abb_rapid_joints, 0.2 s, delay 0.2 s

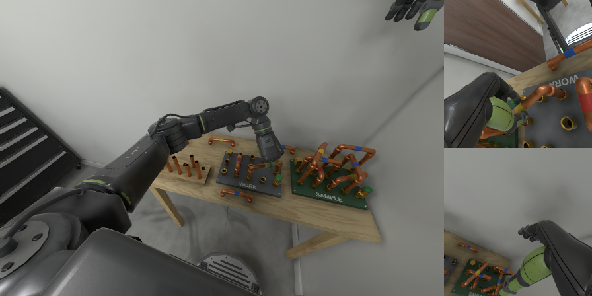R joints 129 26 -82 61 -94 99 -144, 551 -182 522, 0 0 -100, 100 -4 0, 96, tips 15 -12 123, 21 106 124, 4 106 125, -13 107 122, -28 104 102. L joints 74 13 -75 66 109 -86 -105, 480 -31 92, 15 -23 -96, 86 50 2, 4, tips 17 -32 124, 17 -59 126, 7 -45 63, -10 -43 56, -22 -42 51. Torso joints 458. Base. Camera 100 25 560, 64 22 -74, 32 -95 0
T_ROB_R: MoveAbsJ [128.6,26.0,-82.0,60.8,-94.1,99.2,-143.9], vmax, fine, tool0;
T_ROB_R: g_MoveTo 96.0;
T_ROB_R: Set_thumb [15.0,-12.0,123.1];
T_ROB_R: Set_index [21.1,105.6,124.2];
T_ROB_R: Set_middle [4.0,106.3,125.3];
T_ROB_R: Set_ring [-12.5,106.7,121.6];
T_ROB_R: Set_little [-28.1,104.4,102.2];
T_ROB_L: MoveAbsJ [74.4,12.8,-74.6,66.4,109.4,-85.9,-104.5], vmax, fine, tool0;
T_ROB_L: g_MoveTo 4.1;
T_ROB_L: Set_thumb [16.5,-32.5,124.0];
T_ROB_L: Set_index [16.9,-58.5,125.9];
T_ROB_L: Set_middle [6.5,-44.6,62.9];
T_ROB_L: Set_ring [-10.1,-43.4,55.6];
T_ROB_L: Set_little [-22.2,-42.1,50.9];
Set_torso [458.0];
Set_base [0.0,0.0,0.0];

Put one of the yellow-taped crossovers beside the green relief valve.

T_ROB_L: MoveAbsJ [73.6,12.6,-74.8,65.9,108.8,-85.4,-105.2], vmax, fine, tool0;
T_ROB_L: g_MoveTo 0.0;
T_ROB_L: Set_thumb [18.2,-46.2,119.9];
T_ROB_L: Set_index [18.4,-45.0,121.3];
T_ROB_L: Set_ring [-10.2,-43.7,55.3];
T_ROB_L: Set_little [-21.8,-42.1,51.1];
